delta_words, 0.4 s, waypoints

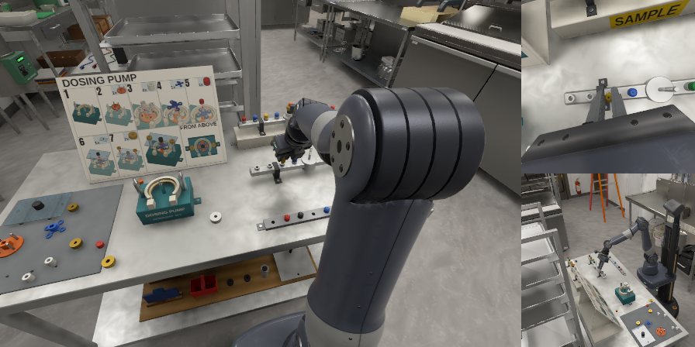R 72 463 569, -19 88 43, 92 1 39, 14. Base. Camera 543, 0 69 73, 100 0 0

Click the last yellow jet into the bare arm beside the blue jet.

R left 1 down 12 away 4 tipaway 0 close 14 B500500500
